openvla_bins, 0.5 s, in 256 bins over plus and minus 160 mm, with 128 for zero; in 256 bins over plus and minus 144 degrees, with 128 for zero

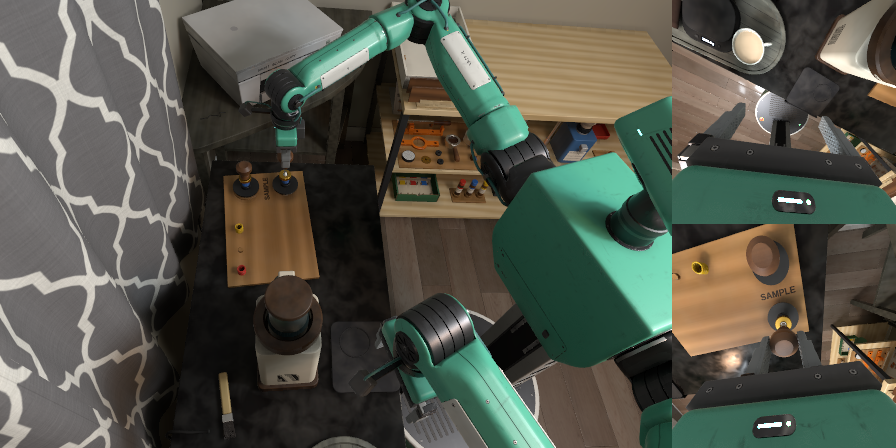R -129 -172 1144, -10 55 83, -11 -84 54, 39. L 96 241 707, -9 55 83, -35 -80 49, 110. Camera 1000, 10 -55 -83

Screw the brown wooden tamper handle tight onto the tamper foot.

126 138 143 128 128 128 67 128 128 128 128 128 128 255
